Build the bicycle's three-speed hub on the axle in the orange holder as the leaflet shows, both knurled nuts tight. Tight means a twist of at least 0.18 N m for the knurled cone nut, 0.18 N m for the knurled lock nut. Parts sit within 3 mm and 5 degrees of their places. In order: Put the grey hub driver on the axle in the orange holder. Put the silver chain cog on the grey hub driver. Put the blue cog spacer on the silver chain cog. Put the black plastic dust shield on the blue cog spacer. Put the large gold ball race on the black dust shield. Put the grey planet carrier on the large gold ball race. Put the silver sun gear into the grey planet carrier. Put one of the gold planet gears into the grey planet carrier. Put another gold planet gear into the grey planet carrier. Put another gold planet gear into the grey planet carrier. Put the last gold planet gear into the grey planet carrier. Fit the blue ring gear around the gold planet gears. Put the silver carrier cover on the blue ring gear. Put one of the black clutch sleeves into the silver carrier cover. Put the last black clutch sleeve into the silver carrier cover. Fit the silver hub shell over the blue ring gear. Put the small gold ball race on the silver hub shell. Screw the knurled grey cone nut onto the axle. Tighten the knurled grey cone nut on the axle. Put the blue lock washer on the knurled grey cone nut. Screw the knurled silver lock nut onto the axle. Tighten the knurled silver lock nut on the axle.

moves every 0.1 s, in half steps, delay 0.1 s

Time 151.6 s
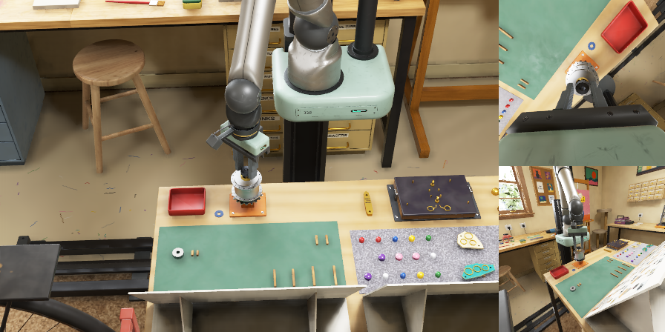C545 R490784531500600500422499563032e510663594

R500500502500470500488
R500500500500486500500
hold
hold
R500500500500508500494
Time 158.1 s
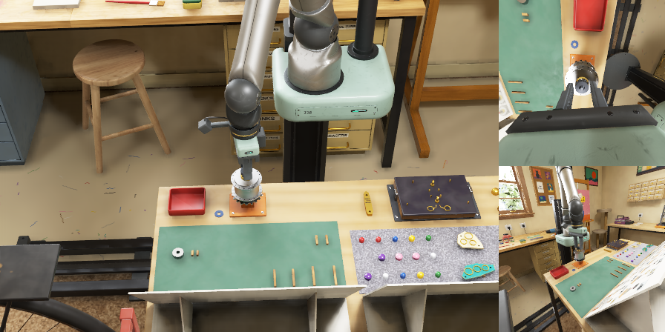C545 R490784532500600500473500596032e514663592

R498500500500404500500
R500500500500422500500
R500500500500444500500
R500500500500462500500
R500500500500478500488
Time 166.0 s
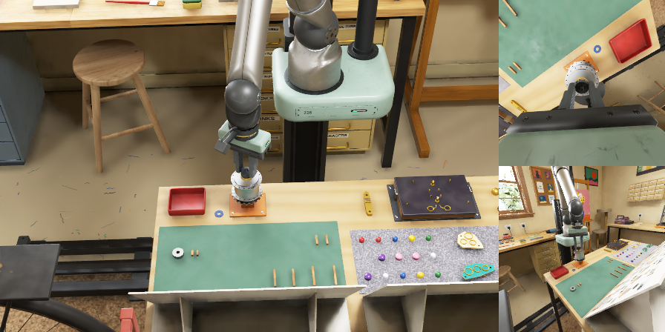C545 R490785532500600500411500546025e507664595

R500500500500548500500
R500500500500592500500
R500500500500612500500
R500500500500614500500
R500500500500614500500
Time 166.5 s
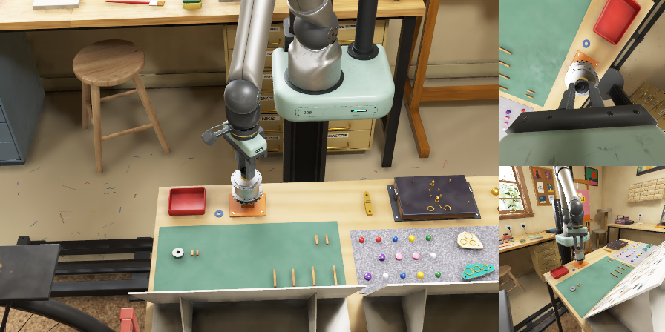C545 R490785532500600500452500588025e511663593

R500500500500616500500
R500500500500616500500
R500500500500614500500
R500500500502614500500
R500500500502616500500
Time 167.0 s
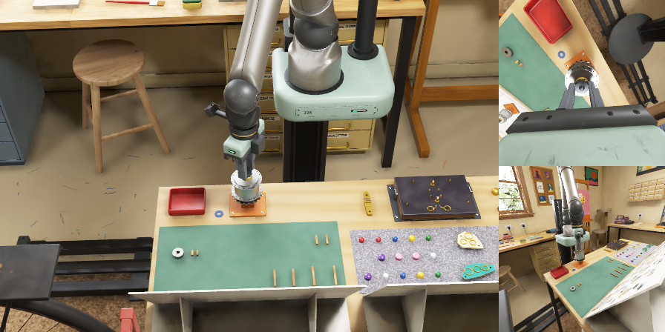C545 R490785532501600500557500582025e517663591

R500500500500616500500
R500500500500614500500
R500500500500614500500e527502485
R500500500500614500500
R500500500500614500500
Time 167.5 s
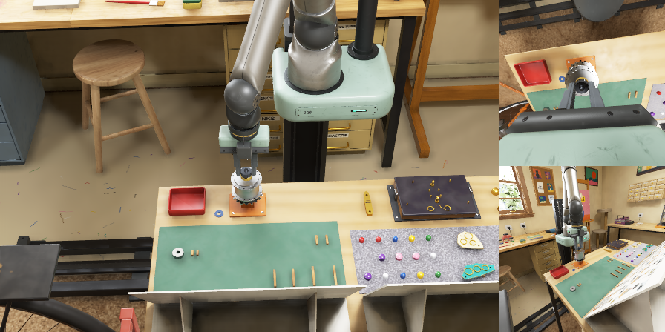C545 R490785532500600500600500497025e523663588

R500500500500616500500
R500502500500614500500
R500502500500614500500
R500502500500614500500
R500502500500616500500
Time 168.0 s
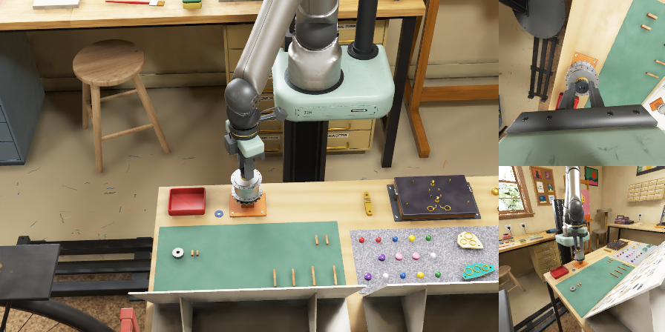C545 R490785532500600500532500405025e530664584

R500502500500616500500
R500502500500614500500
R500502500500614500500
R500502500500614500500
R500502500500614500500
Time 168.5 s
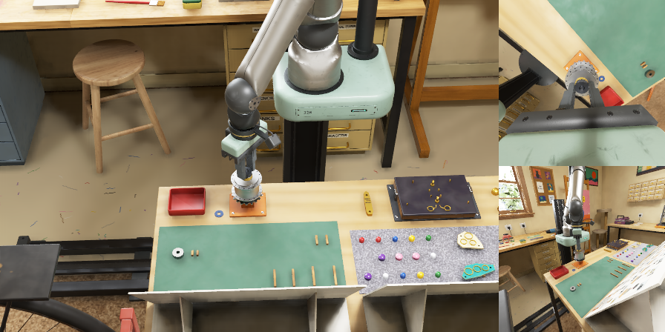C545 R490785532500600500438500422025e537666580

R500502500500608500500
R500500500500566500500
R500500500500522500500
hold
hold
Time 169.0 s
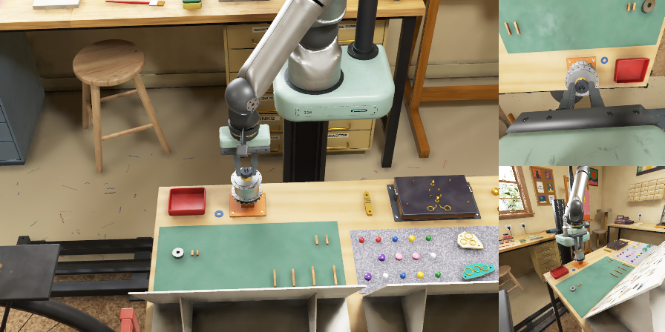C545 R490785532500600500400500495025e544668576

R500500500500500500510
R500500500500500500507
R500500500500492500500
R500502500500452500500
R500500500500412500500
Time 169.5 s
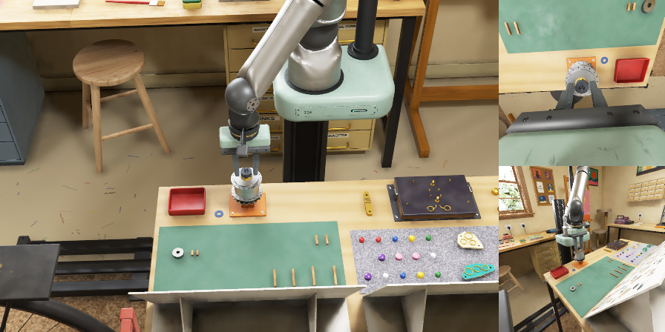C545 R490785532500600500400500493032e543668577

R500500500500396500500
R500500500500392500500
R500500500500392500500
R500500500500392500500
R500500500500392500500
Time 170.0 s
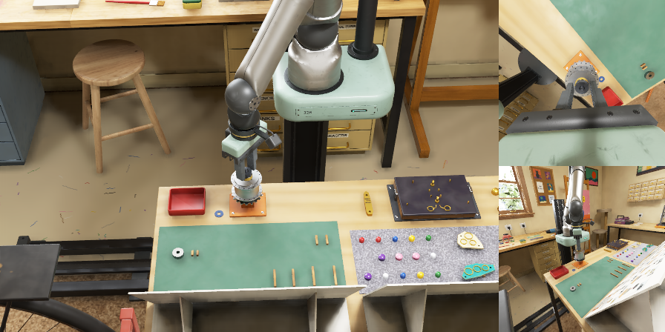C545 R490785532500600500448500415032e535665581

R500500500500392500500
R500498500500392500500
R500500500500392500500
R500500500500392500500
R500500500500392500500
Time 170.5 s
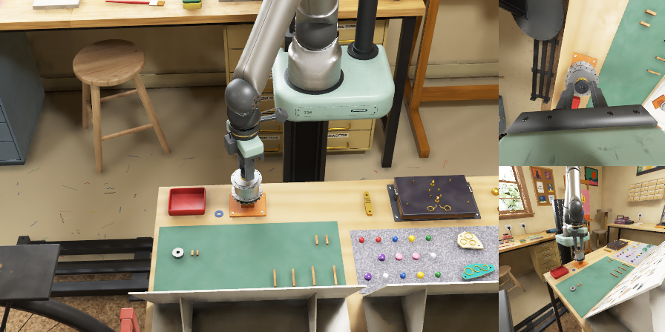C545 R490785532500600499548499412032e528664585

R500500500500392500500
R500500500500392500500
R500500500500392500500
R500500500500392500500
R500500500500392500500
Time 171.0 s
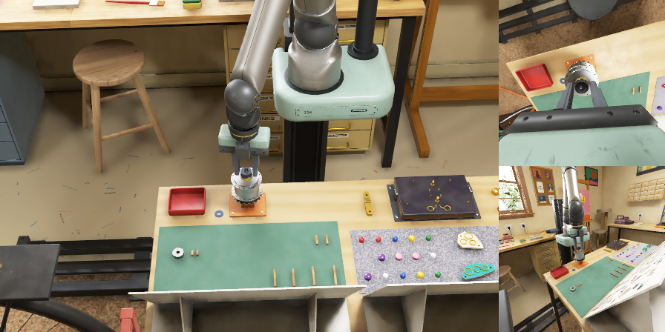C545 R490785532500600500600500497032e522663588

R500500500500392500500
R500500500500392500500
R500500500500392500500
R500500500500392500500
R500500500500394500500
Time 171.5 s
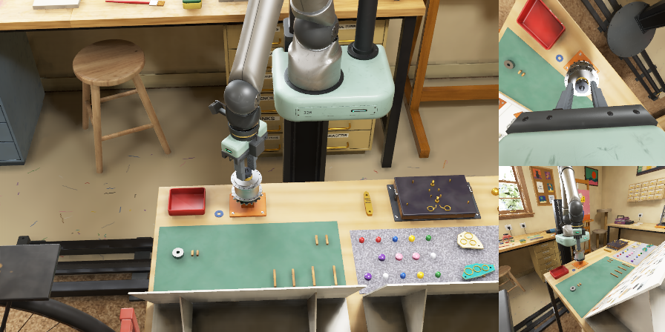C545 R490785532500600500552500585032e516663591

R500500500500392500500
R500500500500392500500
R500500500498392500500
R500500500498396500500
R500500500500414500500e491502506
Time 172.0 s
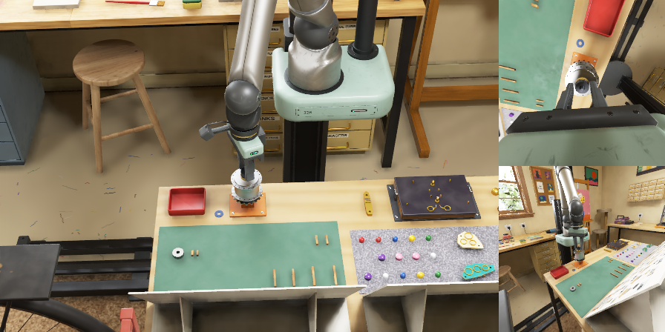C545 R490785532500600500453500588032e510663593

R500500500500434500500
R500500500500452500500
R498500502500468500468
R500500500500484500500
R500500500
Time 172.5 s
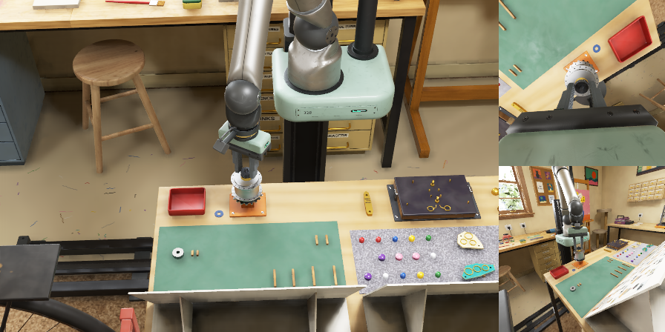C545 R490785532500600500413500549029e508664595

hold
R500500500500508500500
R500500500500548500500
R500500500500590500500
R500500500500606500500
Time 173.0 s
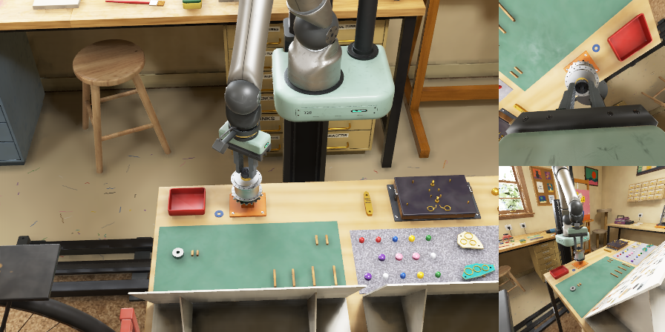C545 R490785532500600500419500559025e509664594

R500500500500610500500
R500500500500610500500
R500500500500610500500
R500500500500610500500
R500500500500610500500
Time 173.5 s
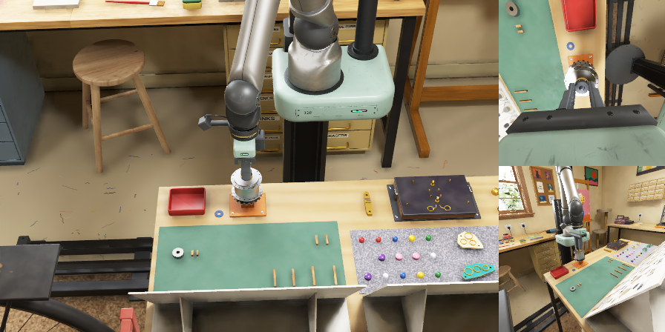C545 R490785532500600500500500600025e514663592

R500500500500610500500
R500500500500610500500
R500500500500610500500
R500500500500610500500
R500500500500610500500
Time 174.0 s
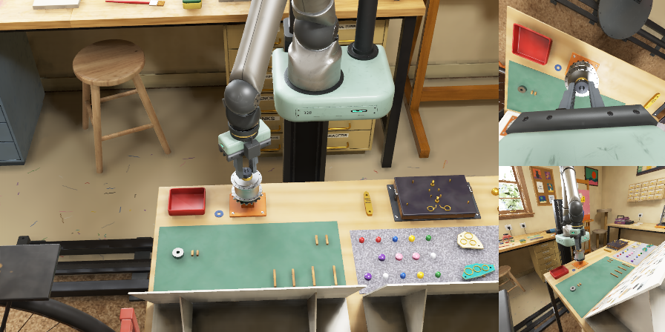C545 R490785532500600500592500540025e520663589

R500500500500608500500
R500500500500608500500
R500500500500610500500
R500500500500610500500
R500500500500610500500
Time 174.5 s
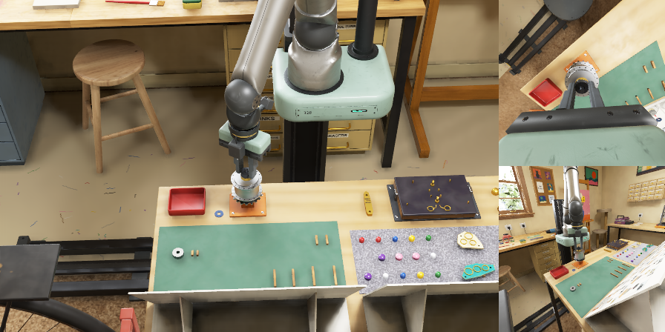C545 R490785532500600500580500439025e525663586

R500500500500610500500
R500500500500610500500
R500500500500608500500
R500500500500610500500e532508482
R500500500500610500500
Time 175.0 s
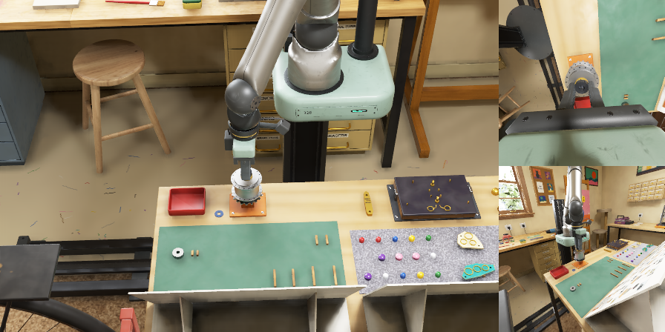C545 R490785532500600500486500401025e532665583

R500500500500606500500
R500500500500588500500
R500500500500568500500
R500500500500548500500
R500500500500530500500
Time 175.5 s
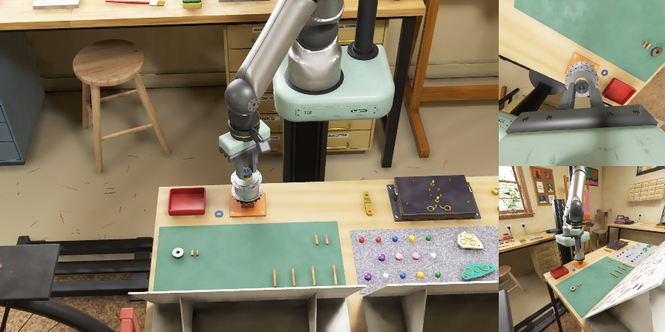C545 R490785532500600500417500444025e539667579

R500500500500516500500
hold
hold
R500500500500520500500
R500500500500538500500
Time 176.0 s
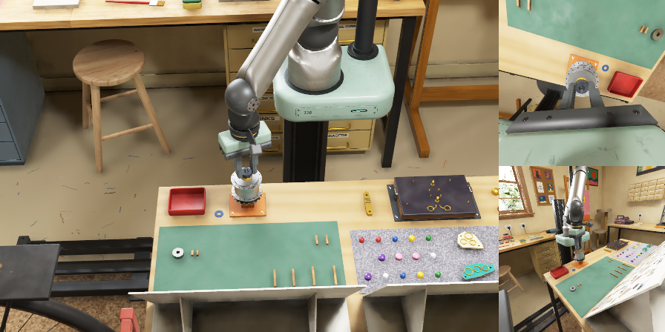C545 R490785532500600500407500462025e541667578

R500500500500538500500
R500500500500530500500
R500500500500522500500
R500500500500514500500
hold
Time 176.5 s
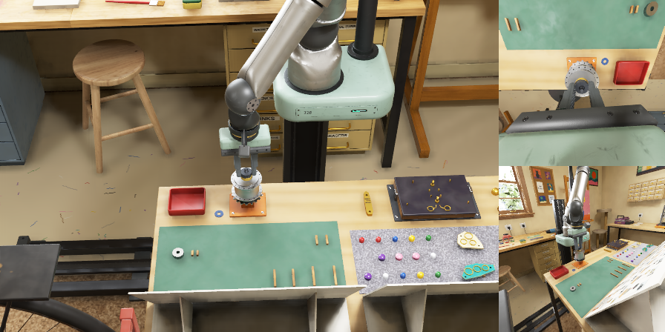C545 R490785532500600500400500492025e544669576

R500500500500502500500
hold
hold
R500500500500520500500
R500500500500540500500
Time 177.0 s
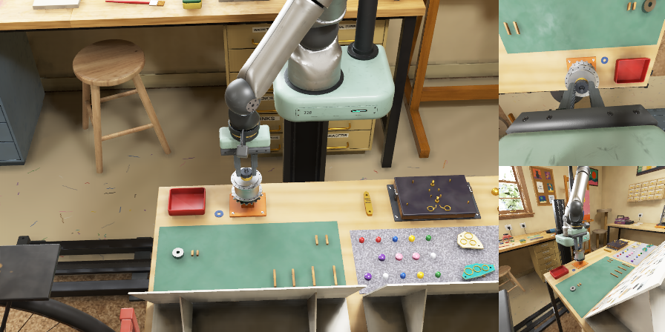C545 R490785532500600500400500497025e544669576

R500500500500538500500
R500500500500530500500
R500500500500522500500
R500500500500514500500
hold
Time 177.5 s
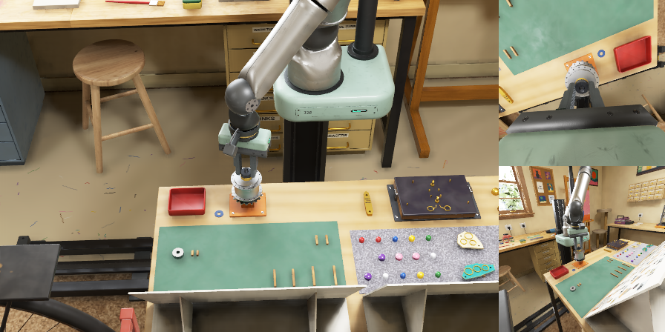C545 R490785532500600500403500525025e547670574

R500500500500502500500
hold
hold
R500500500500500500510
R500500500500500500507
hold
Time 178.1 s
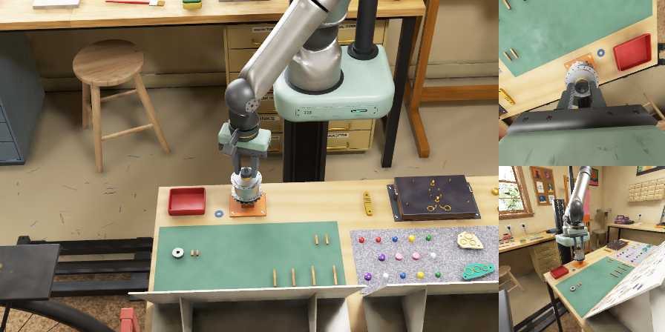C545 R490785532500600500404500528034e547671574

hold
R500500500500474500500
R500500500500428500500
R500500500500398500500
R500498500500392500500
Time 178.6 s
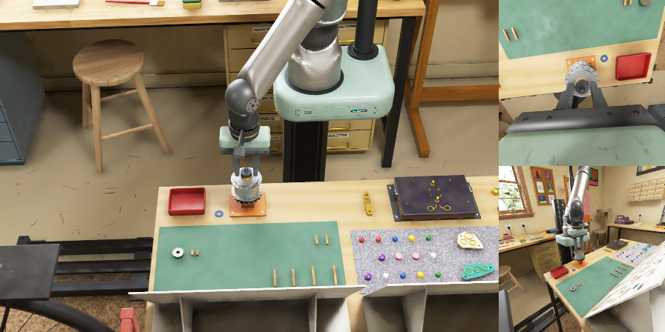C545 R490785532500600500400500492032e545669576

R500498500500390500500
R498500500500390500500
R500500500500390500500
R500500500500390500500
R500500500500390500500
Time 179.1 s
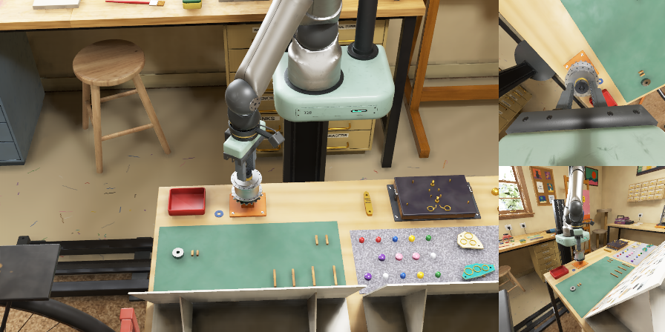C545 R490785532499600500458499409032e535665581

R500500500500388500500
R500500500500388500500
R500500500500390500500
R500500500502390500500
R500500500502390500500
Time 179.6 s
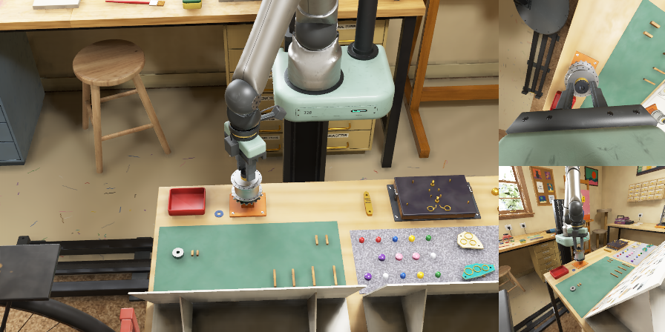C545 R490785532500600499551500414032e528664585

R500500500500390500500
R500500500500390500500
R500500500500390500500
R500500500500390498500
R500500500500400500500
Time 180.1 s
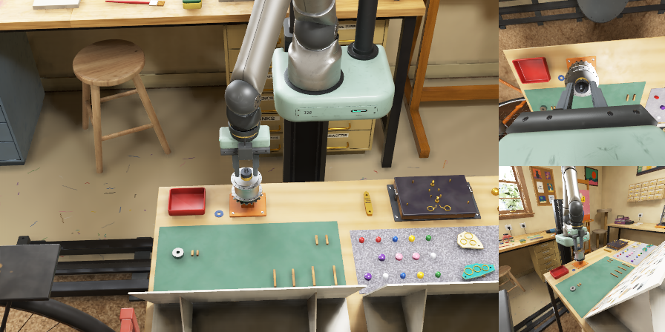C545 R490785532500600500600500503032e522663588

R500500500500420500500
R500500500500442500500
R500500500500462500500
R502500500500478500468
R500500500500490500500
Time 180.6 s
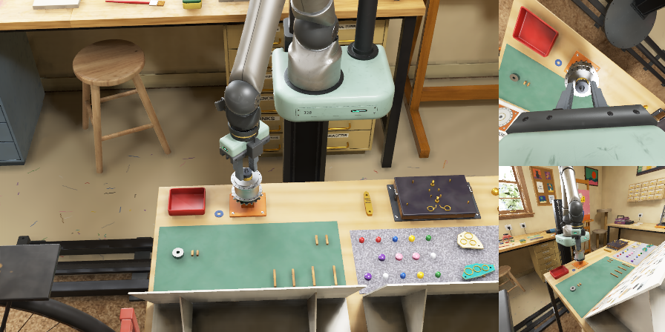C545 R490785532500600500574500568032e518663590

hold
hold
R500500500500522500500
R500500500500562500500
R500500500500588500500
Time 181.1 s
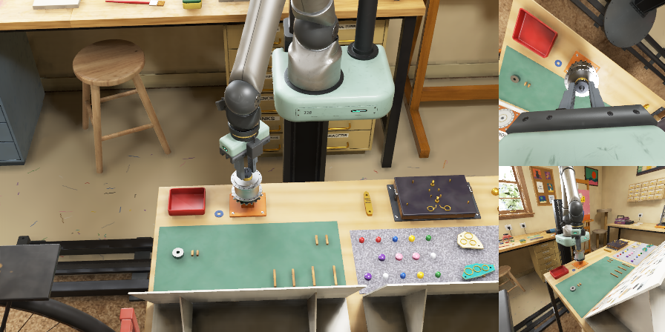C545 R490785532500600500581500559025e518663590

R500500500500594500500
R500500500500594500500
R500500500500596500500
R500500502500596500500
R500500500500594500500
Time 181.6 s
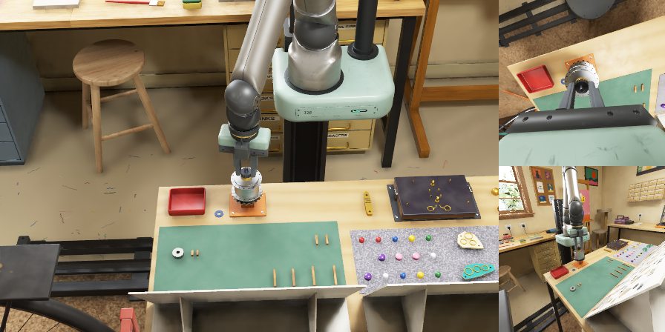C545 R490785532500600500598500483025e523663588

R500500500500586500500
R500500500500570500500
R500500500500550500500
R500500500500536500500
R500500500500524500500
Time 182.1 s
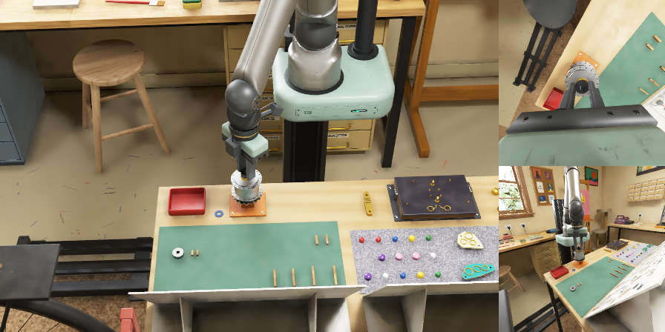C545 R490785532500600500562500421025e526664586

hold
hold
R500500500500524500500
R500500500500542500500
R500500500500540500500
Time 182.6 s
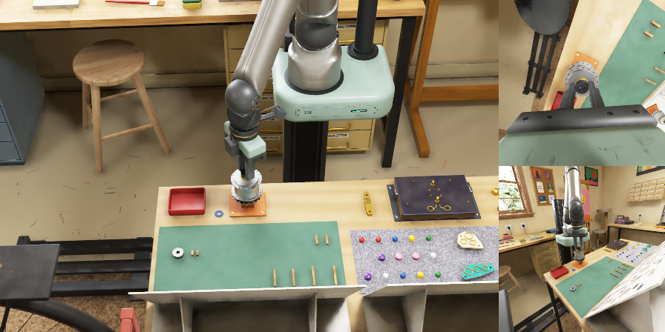C545 R490785532500600500547500412025e527664585

R500500500500532500500
R500500500500522500500
R500500500500514500500
hold
R500500500500504500500
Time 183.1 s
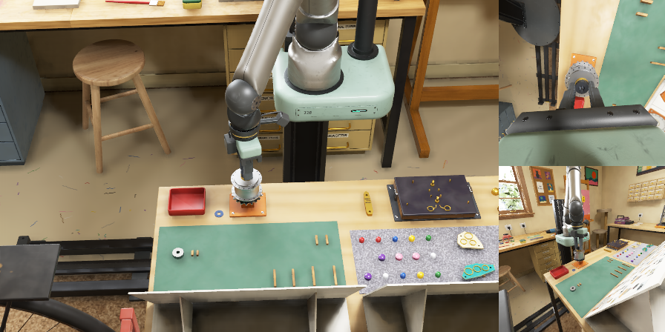C545 R490785532500600500526500404024e529664584

hold
hold
R500500500500502500510
hold
hold
hold
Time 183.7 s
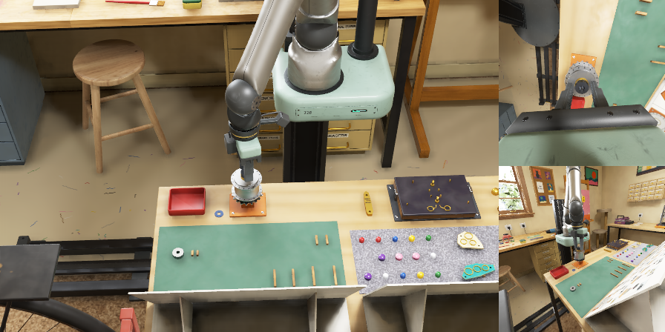C545 R490785532500600500525500403034e529664584

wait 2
R500480500
R494460499
R475452491500504500500
R453466481500510500497
R437512476500516500500e482524454
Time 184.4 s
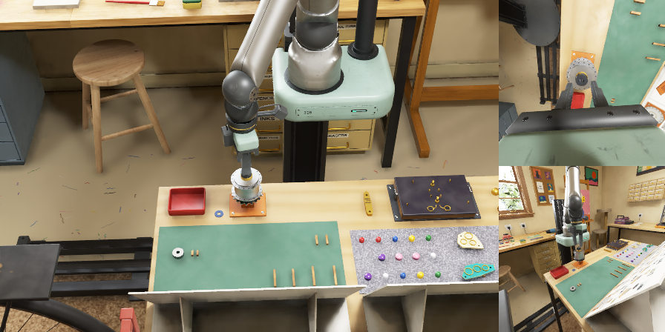C545 R488778531500600500524500403034e529662587

R435560477500522500500
R450590482500524500500
R467600490500524500500
R483596495498522500500
R491584496498518502500
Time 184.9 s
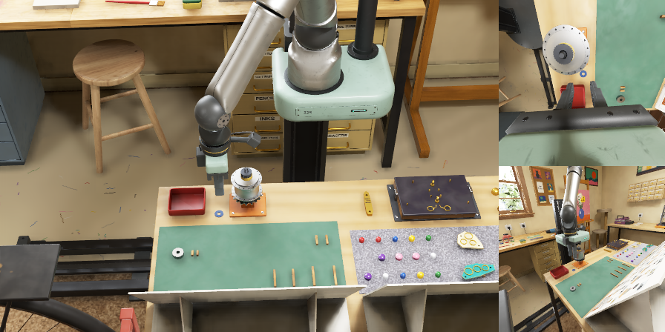C545 R473794526500600501504501400031e522674570

R496560499500512502500
R500536500500506500500
R500516500
hold
hold
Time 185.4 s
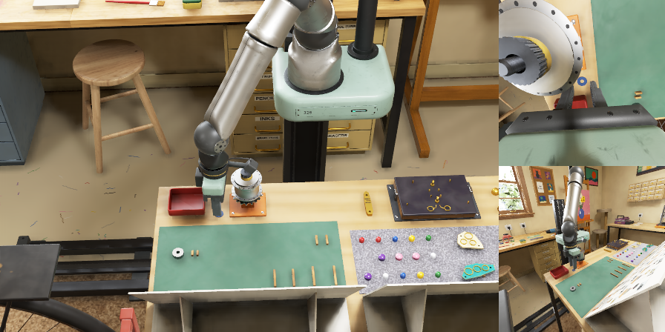C545 R472808525500600500494500400031e518681563

R500500500500502500500
hold
hold
R500510500
R500522500
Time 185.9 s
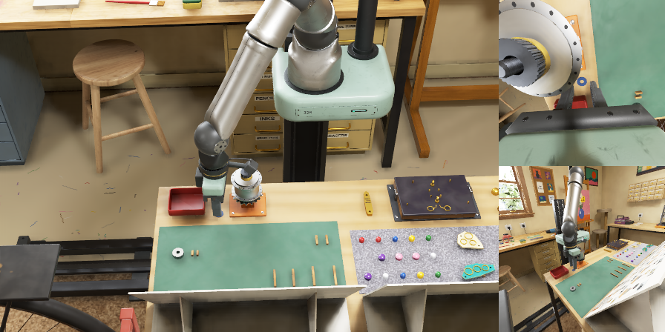C545 R472809525500600500493500400031e518681563

R500524500
R500518500
R500512500
R500508500
hold
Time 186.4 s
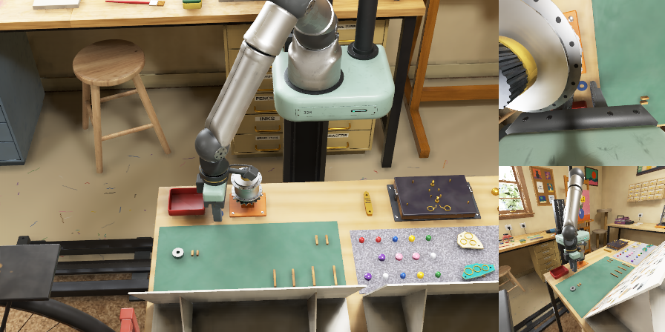C545 R472814525500600500493500400031e516684560

hold
R500500500500498500485
hold
hold
hold
R500500500500502500494
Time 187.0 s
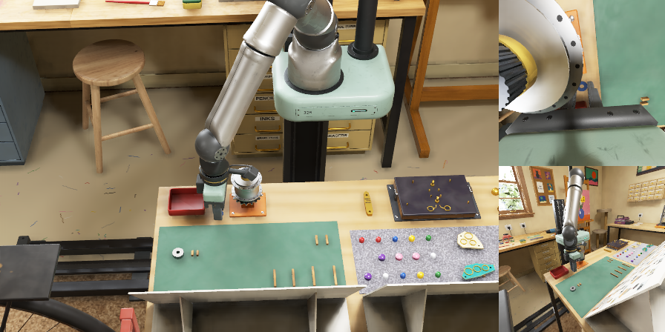C545 R472814525500600500494500400021e516684560

hold
hold
R500484500
R500462500
R500434500
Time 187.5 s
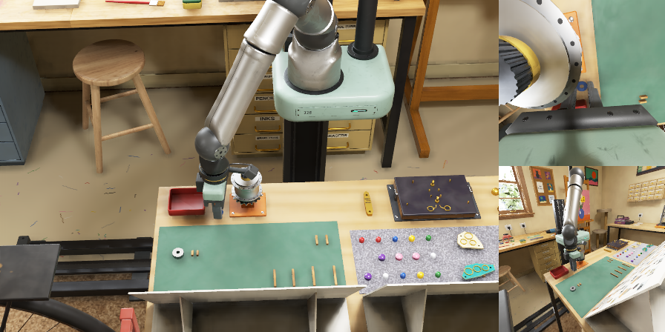C545 R472811525500600500493500400021e516683561

R502414500
R506404501500498500500
R509406504500492500500
R517416507500466500500
R525430509502438500500
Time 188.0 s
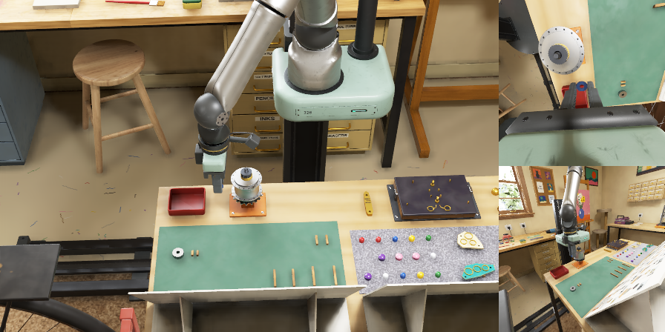C545 R474787526500600499499499400021e524672573

R529448510502426500500
R533462510500424500500
R538478515500426498500
R542494516500428500500
R538508513500438500500
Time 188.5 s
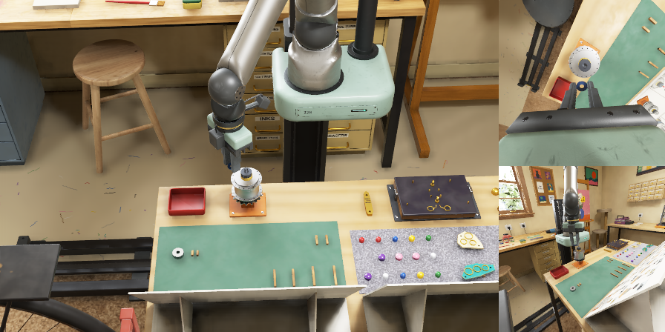C545 R483776529500600500564500424021e526663587

R533514510502450500500
R523514507502466500500
R515510505500480498500
R506504503498490500500
R500502500500496500500
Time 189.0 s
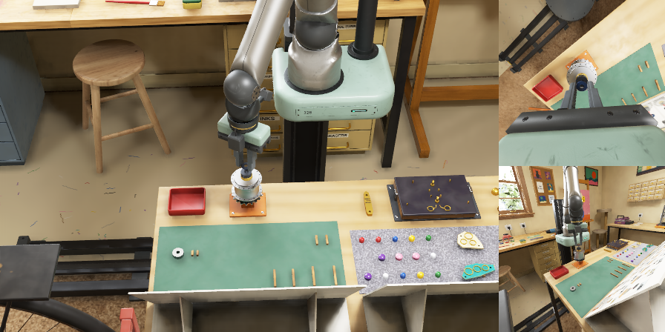C545 R490779532500600500587500451021e526662590

hold
R500500500
hold
hold
hold
R500508500
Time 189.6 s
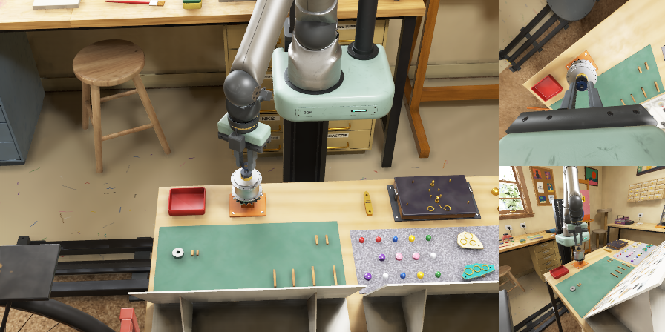C545 R490779532500600500588500452021e526662590

R500516500
R500518500
R500516500
R500512500
R500506500
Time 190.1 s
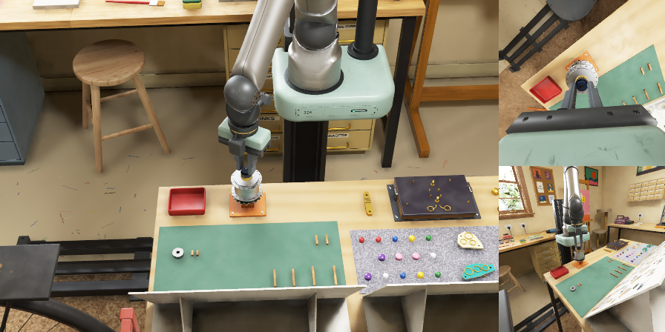C545 R490783532500600500588500452021e525663588

R500502500
hold
hold
R500502500500500500510
R500502500500500500509
hold
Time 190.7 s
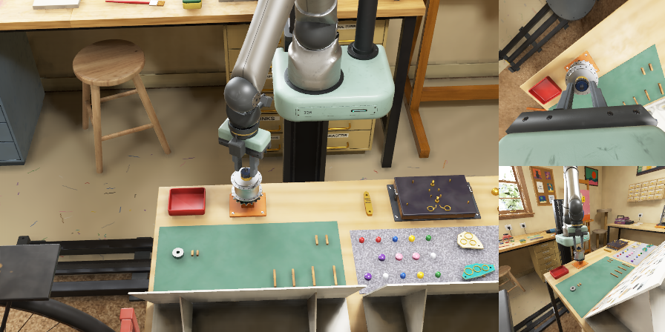C545 R490784532500600500588500452031e525663587

hold
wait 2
R500480500
R495462495500496500500
R476470479500480500500
R455492459500460500506
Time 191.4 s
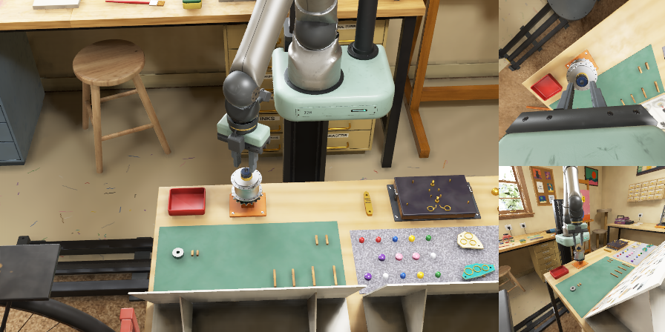C545 R489779531500600500589500455030e526662589

R438518443500446500500
R431536436500438500500
R427544433500436500500
R427544433498436500500
R427544433498436500500
